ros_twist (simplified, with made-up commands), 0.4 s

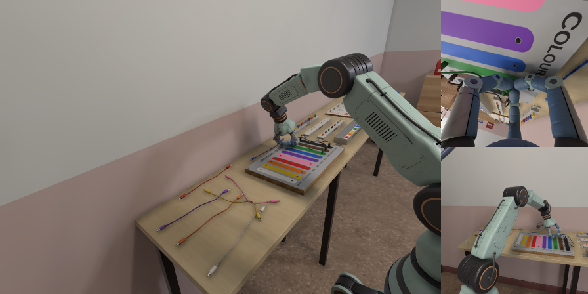R 505 -308 30, -19 -38 -90, 92 -39 -3, 5, tips 0 -10 132, 8 3 131, -10 6 133. Base. Camera 53 584 495, 66 -62 -42, -72 -69 -9

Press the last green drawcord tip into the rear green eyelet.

twist: {linear: {x: 0.001, y: 0.000, z: 0.006}, angular: {x: 0.00, y: 0.00, z: 0.00}}
gripper: {position: 0.000}
thumb: {thumb_x: 0.000, thumb_y: 0.002, thumb_z: 0.000}
index: {index_x: 0.000, index_y: 0.000, index_z: 0.000}
middle: {middle_x: 0.000, middle_y: 0.000, middle_z: 0.000}
cmd_vel: {linear: {x: 0.000, y: 0.000}, angular: {z: 0.000}}
